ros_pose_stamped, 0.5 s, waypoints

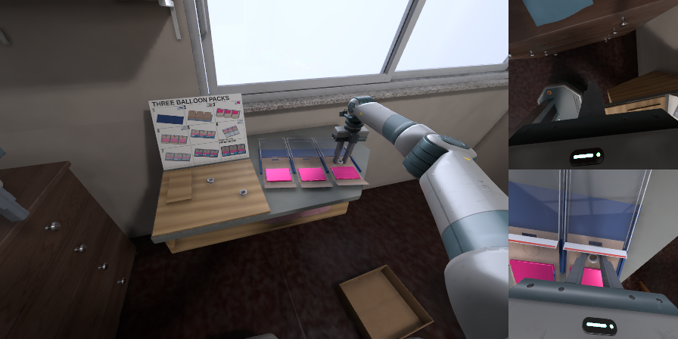R 753 -519 23, 0 0 -100, -12 -99 0, 33. L 469 468 212, 0 0 -100, 100 0 0, 0. Base. Head -9 40. Camera 139 -13 558, 75 -12 -65, -16 -99 0
right_pose: {position: {x: 0.7529, y: -0.5194, z: 0.0230}, orientation: {x: -0.998, y: 0.061, z: -0.002, w: 0.000}}
right_gripper: {position: 0.0328}
left_pose: {position: {x: 0.4686, y: 0.4678, z: 0.2121}, orientation: {x: 0.708, y: 0.707, z: 0.001, w: 0.001}}
left_gripper: {position: 0.0000}
base: {forward: 0.0000, left: 0.0000, turn_left: 0.000}
head: {pan: -0.161, tilt: 0.706}

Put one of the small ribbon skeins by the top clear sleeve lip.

right_pose: {position: {x: 0.7525, y: -0.5190, z: 0.0292}, orientation: {x: -0.998, y: 0.061, z: -0.002, w: 0.000}}
right_gripper: {position: 0.0478}
left_pose: {position: {x: 0.4685, y: 0.4679, z: 0.2122}, orientation: {x: 0.708, y: 0.707, z: 0.000, w: 0.002}}
